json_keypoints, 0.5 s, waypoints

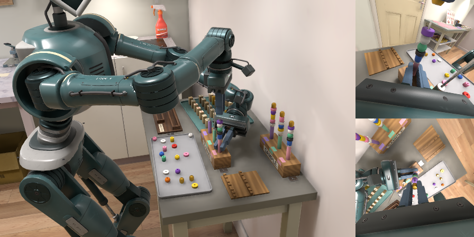R 486 -89 995, 0 0 -100, -28 -96 0, 13. L 485 -88 865, -44 -83 -34, -88 47 0, 11. Base. Camera 423 -1051 1478, -6 88 -47, 100 4 -6
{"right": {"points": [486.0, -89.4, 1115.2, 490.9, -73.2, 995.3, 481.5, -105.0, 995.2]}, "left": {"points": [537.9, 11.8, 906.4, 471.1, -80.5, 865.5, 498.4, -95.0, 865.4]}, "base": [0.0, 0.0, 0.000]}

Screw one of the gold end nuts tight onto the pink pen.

{"right": {"points": [485.5, -88.4, 1103.0, 485.9, -74.5, 983.0, 485.3, -101.7, 983.0]}, "left": {"points": [538.0, 12.0, 906.4, 475.9, -82.7, 865.5, 494.0, -92.3, 865.4]}, "base": [-0.1, -0.1, 0.000]}
